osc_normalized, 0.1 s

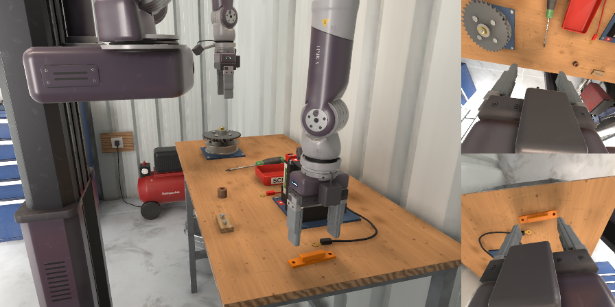R 342 -251 62, -1 0 -100, -100 -8 1, 75. L 295 284 261, -1 0 -100, 0 -100 0, 82. Base. Camera 63 -733 395, 23 92 -31, 97 -24 -1

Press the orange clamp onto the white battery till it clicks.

[-0.003, 0.001, -0.057, 0.000, 0.000, 0.000, -0.60, 0.000, 0.000, 0.000, 0.000, 0.000, 0.000, -0.74, 0.000, 0.000, 0.000]
